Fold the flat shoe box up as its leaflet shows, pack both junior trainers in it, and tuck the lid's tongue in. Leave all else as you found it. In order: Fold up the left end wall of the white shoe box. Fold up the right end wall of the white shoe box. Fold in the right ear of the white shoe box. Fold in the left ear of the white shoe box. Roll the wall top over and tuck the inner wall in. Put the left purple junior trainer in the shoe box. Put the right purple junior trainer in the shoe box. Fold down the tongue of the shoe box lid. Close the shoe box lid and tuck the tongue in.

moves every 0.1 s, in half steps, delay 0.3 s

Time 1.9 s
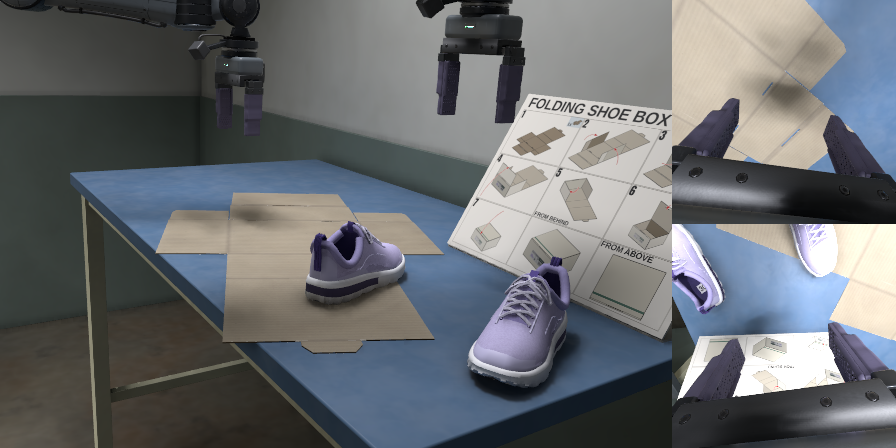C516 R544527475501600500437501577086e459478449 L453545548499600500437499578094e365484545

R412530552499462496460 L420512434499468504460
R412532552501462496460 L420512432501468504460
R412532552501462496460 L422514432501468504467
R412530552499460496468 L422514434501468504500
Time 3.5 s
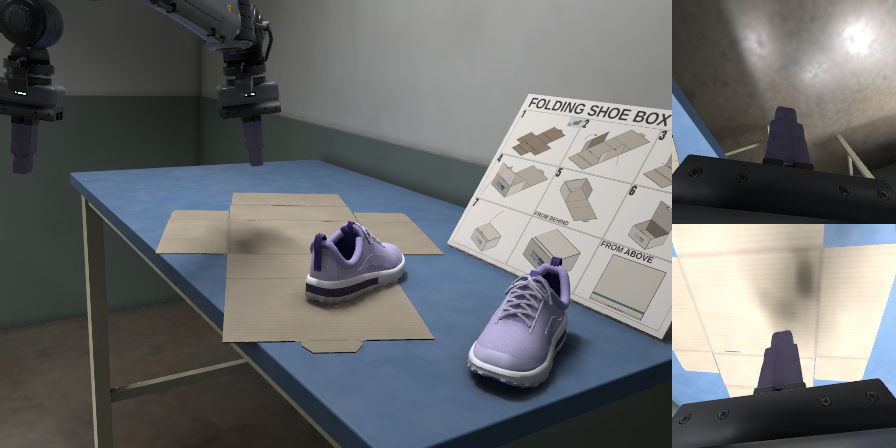C516 R465555522513599506406515469000e440483431 L381556489489599495401488488000e332477551

R444518535500476498500 L420512432501468504500e455470448
R458512526500482498500 L420512434501468504500e457468447
R474508515500488500500 L429510436499470504500e462468450
L436508445498474502500e471470457
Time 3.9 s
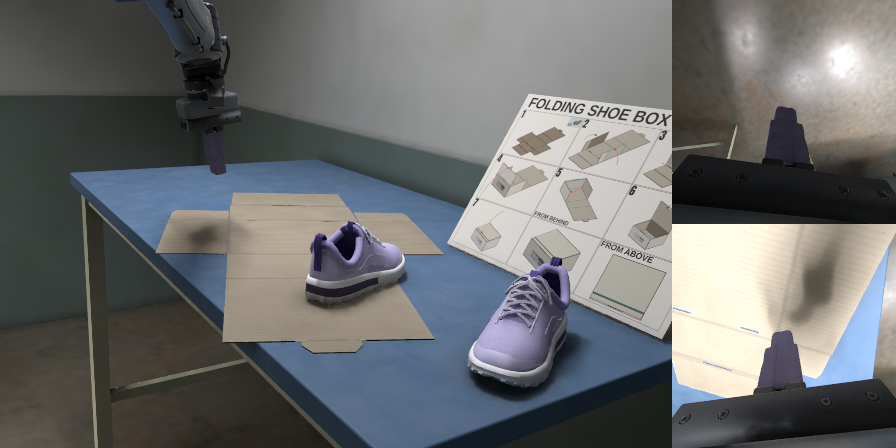C516 R450560531514599509416517448000e445482438 L365559476487599493407486467000e323473539

L451506457500478502500e479476467
R500500498 L463506466500484502500e487484476
L478504480500490502500
R500500500 L491500494
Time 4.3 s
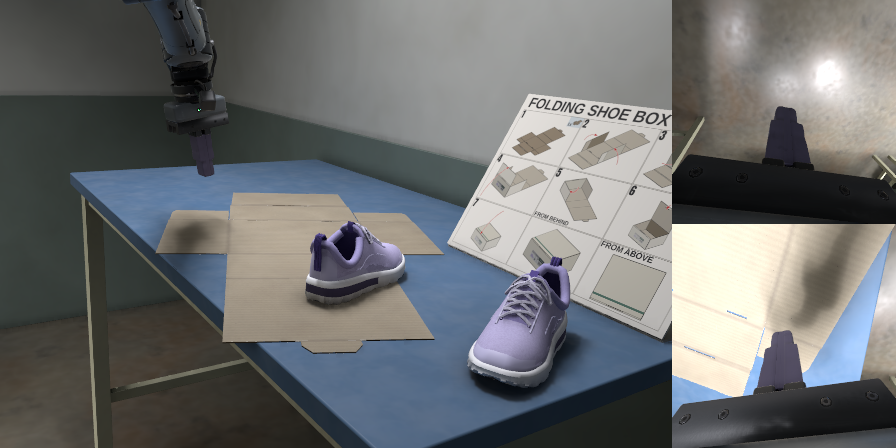C516 R444562535514598510422517440000e446482443 L347561461486599490418483445000e314466528

hold
hold
hold
B502500498
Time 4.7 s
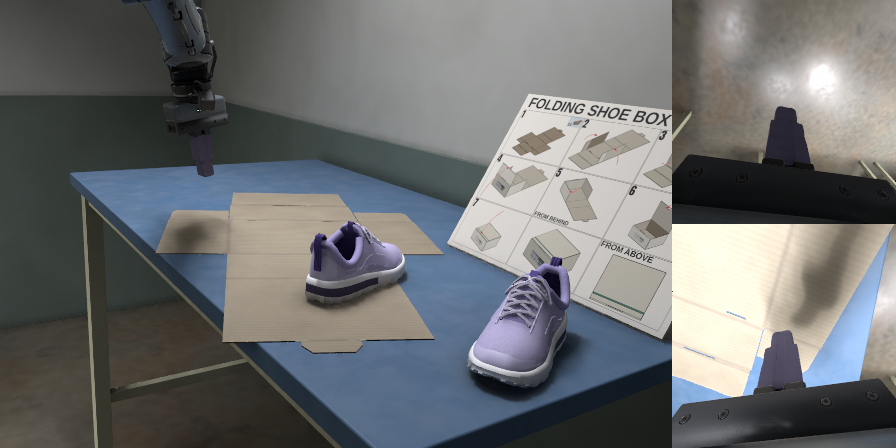C516 R444562534514599510422517440000e446482442 L343562457486598489422482440000e313463524

B509502494
B518504487
B527506480
B536508474
B544509468
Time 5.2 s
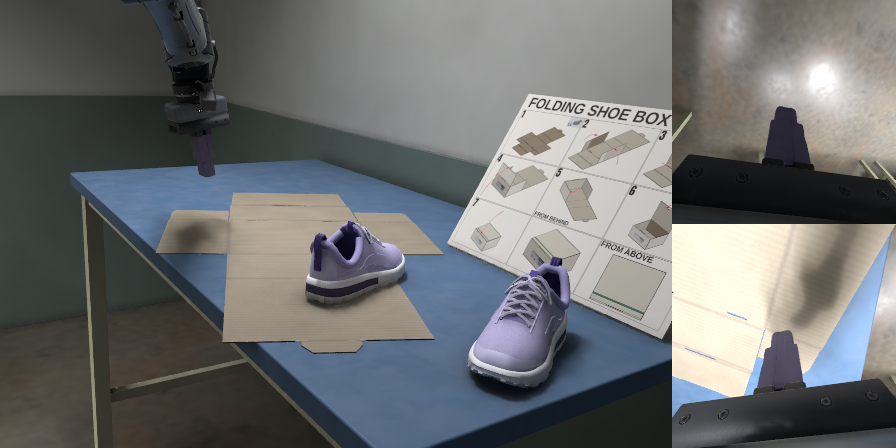C516 R444562534514599510421517441000e446482443 L344562458486598489422482440000e314463526

L502502502 B551510463
B557511459
B561512457
B564512454
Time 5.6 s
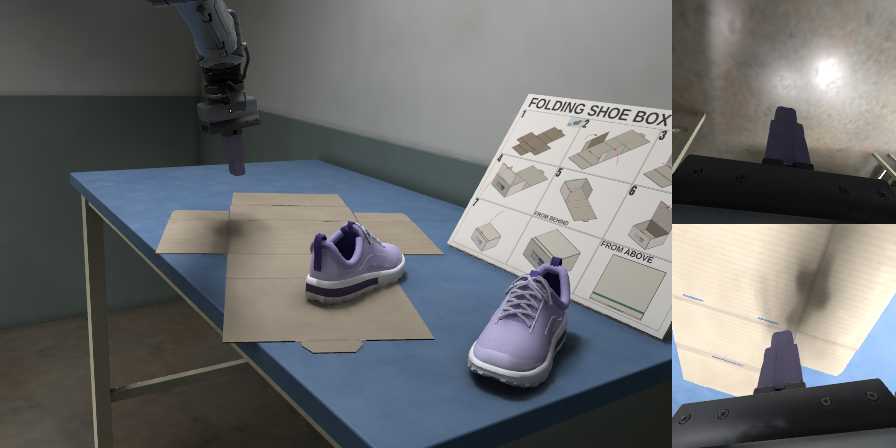C516 R460562541514599509417517447000e454482449 L353562473485598491417482447000e328463543

B566512452
B566512452
B564512453
B562512455
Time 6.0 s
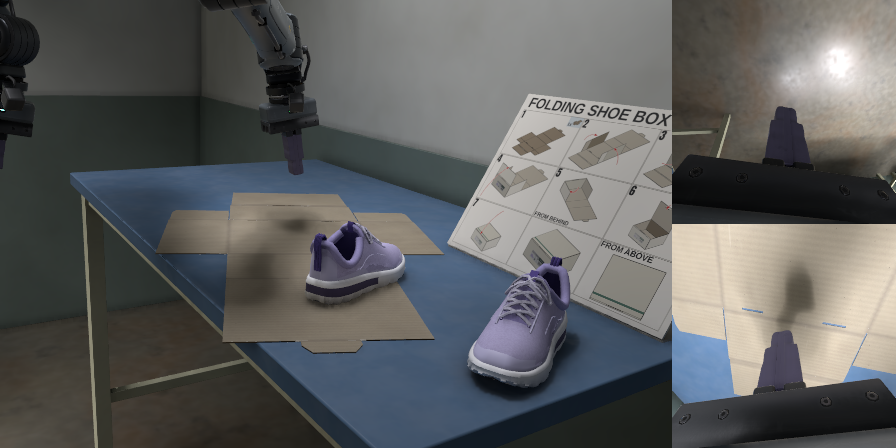C516 R487562549516599507411517459000e469482459 L372562496484598493411482458000e357463568

B558511458
B553510461
B547509466
B540509471
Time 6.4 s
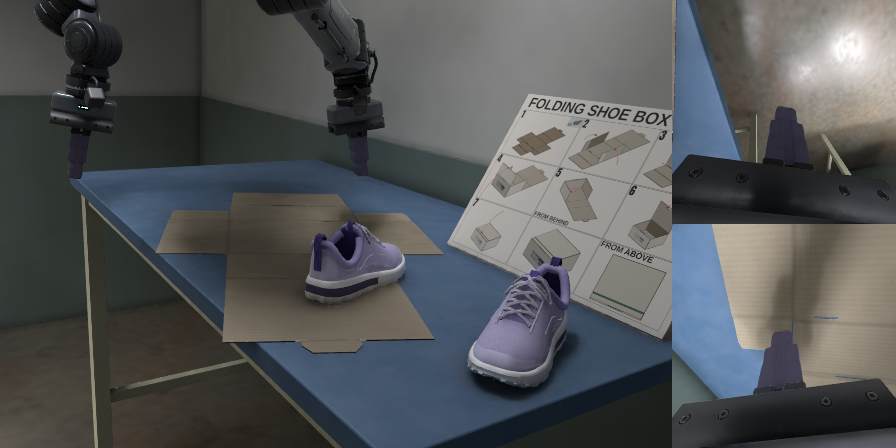C516 R517562554516599505405517472000e486482467 L396562518483598495406482472000e391463591

B532507477
B523505483
B514503489
hold
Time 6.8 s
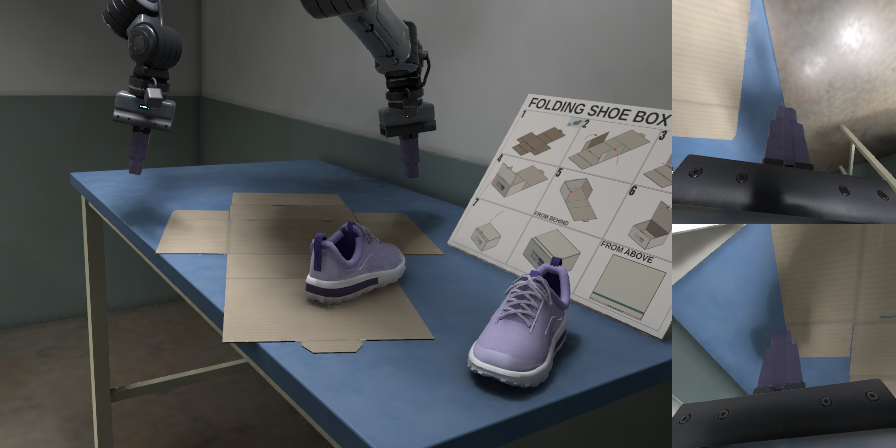C516 R540562554517599503403517483000e499482471 L415562532483598497403483482000e418463605

hold
hold
hold
hold
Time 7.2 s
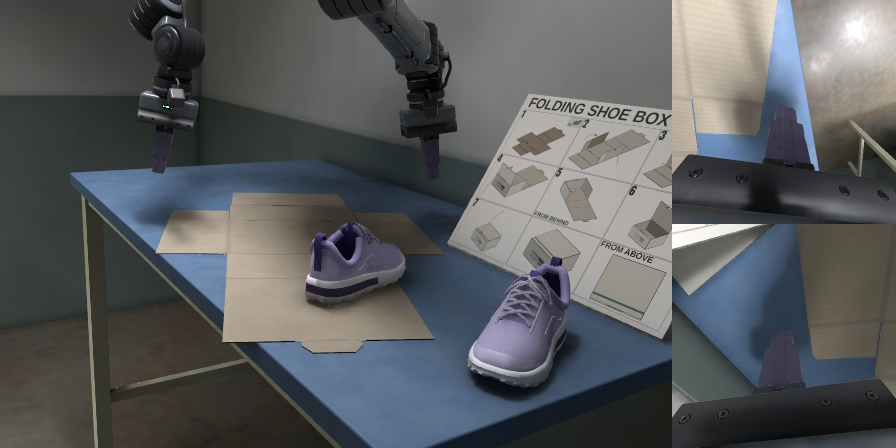C516 R547562554517599502402517486000e503482472 L422562536483598498403482486000e427463609

hold
R500506500 L500506500
R500542500 L498542500
R500578500 L498578498
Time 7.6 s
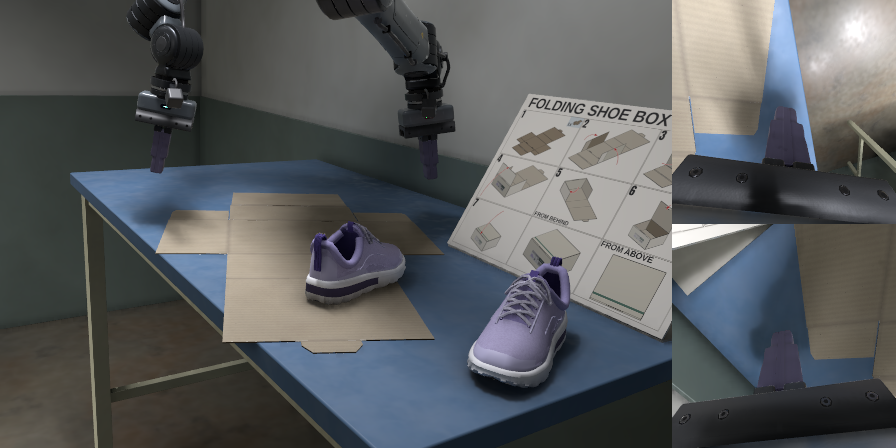C516 R546562554517599502402517486000e503482472 L421562535483598498403482486000e427463609

R500588500500504500500 L498588498500496500500
R500578498502506500500 L500580500500494500500e521518463
R498556498502506500500 L502560502500494500500e521516473
R496534499502504500500 L506536499500494500500
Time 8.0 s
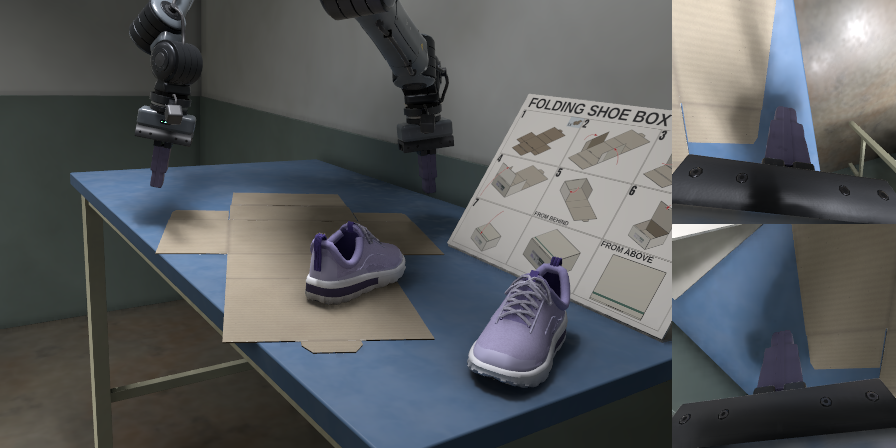C516 R546571554517599502402517486000e505482475 L421571535483598498403483486000e428465605

R494522501504502499500 L506520499502496502500
R492514500 L506514501502500502500
R487506498502500500500 L513508502
R481504498 L517504503
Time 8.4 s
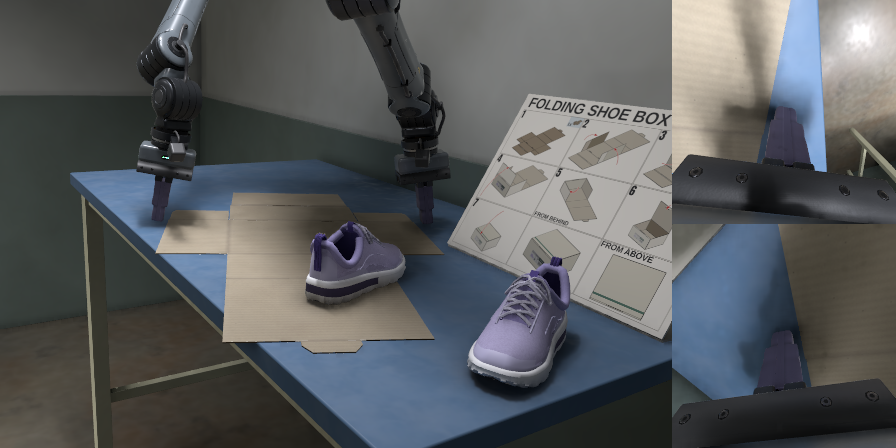C516 R546584553517599502402517490000e506482482 L421584535483599498403483482000e432467598

R483502497498500502500 L517502503
R489496498494500501500 L513496504497498496500
R492490500488502500500 L511490502489496496500
R490484500482502499500 L509484502480496494500
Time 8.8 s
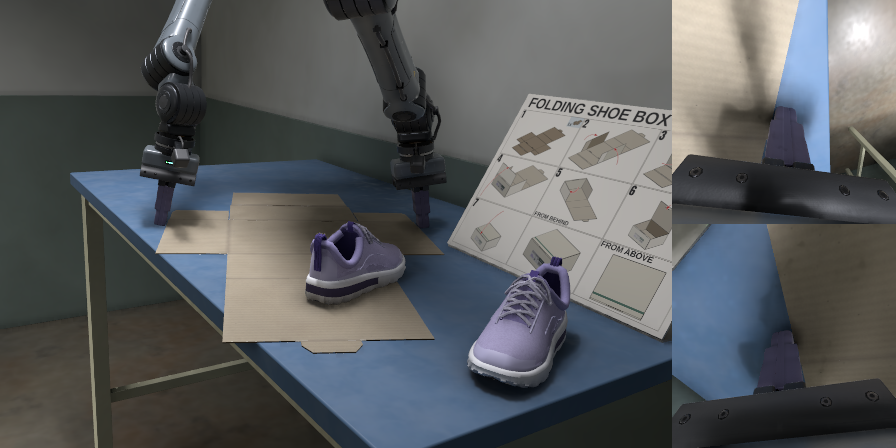C516 R544586553518598504402518491000e505482481 L423586535481598498404482481000e433468597

R490476500473498507500 L511476504477502484500
R488470500471492518500 L515470503479506474500
R480464502483486528500 L521464504490512469500e495492536
R473458497496484533500 L527456505506514468500e496496509
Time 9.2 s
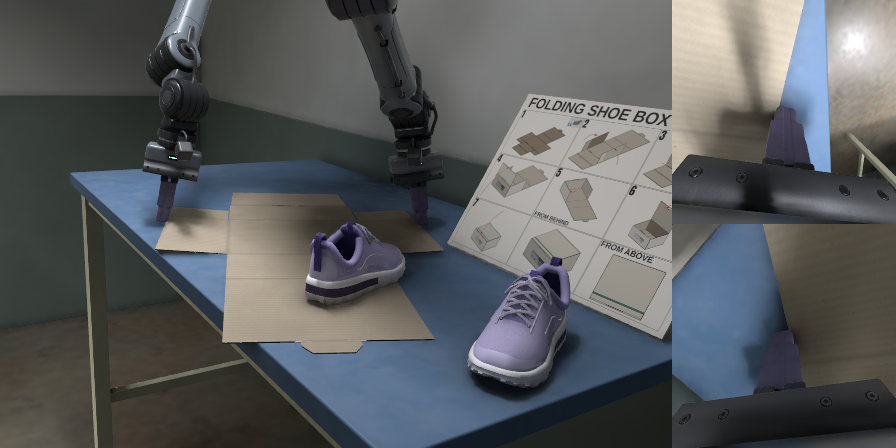C516 R544584553519598496402518490000e506482483 L423584535483598490404481482000e430467603

R460450491506492533500 L543448502518508468500e491494483
R445444488513502534500 L558444505523498469500e489494465
R430452483511506537500 L573452508523490469500e494498460
R421466481507508535500 L584462512521488470500e503504461
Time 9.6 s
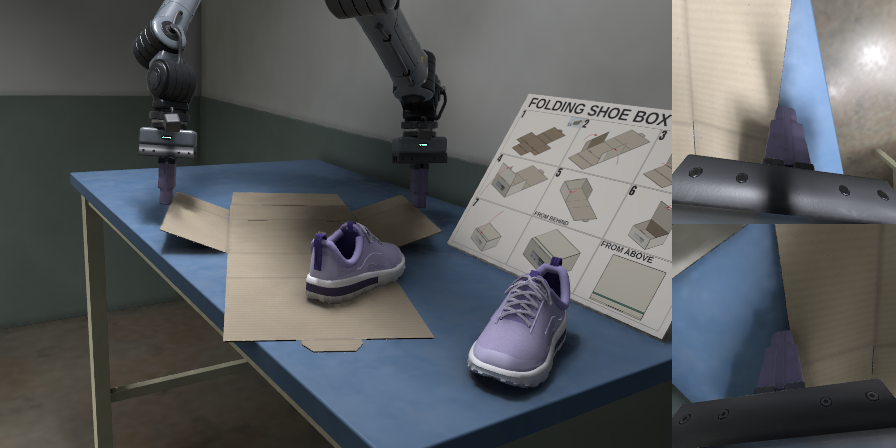C516 R542575554503599485402500481000e505482488 L426576537501599484400499491000e428464611

R421472483504508522500 L584470512512492479500e509510484
R422478485502506508500 L580478511507494493500e515512505
R422502487500502498500 L578502513502498502500e525520513
R424528486500500492500 L578526511499500506500e533524514
